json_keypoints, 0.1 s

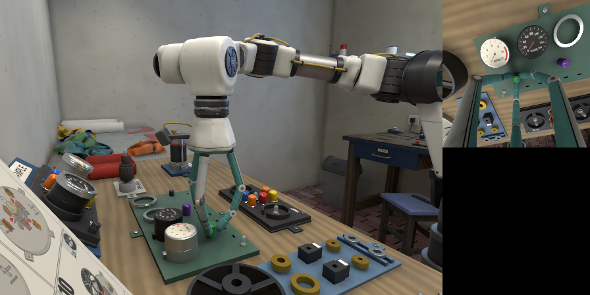R 625 -52 885, 0 0 -100, -57 -82 0, 15, tips 0 -14 199, 12 7 199, -12 7 200. Camera 746 386 1126, -30 -93 -20, -95 30 1
{"arm": {"points": [625.3, -51.9, 1004.7, 635.3, -38.2, 884.6, 615.4, -66.7, 884.7], "thumb": [0.0, -13.9, 199.3], "index": [12.2, 7.2, 199.3], "middle": [-11.6, 6.6, 199.7]}}

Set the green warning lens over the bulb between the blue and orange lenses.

{"arm": {"points": [614.2, -62.0, 1019.8, 620.1, -54.2, 899.7, 608.1, -70.5, 899.8], "thumb": [0.0, -7.7, 197.8], "index": [4.7, 2.6, 196.8], "middle": [-3.7, 2.2, 197.2]}}
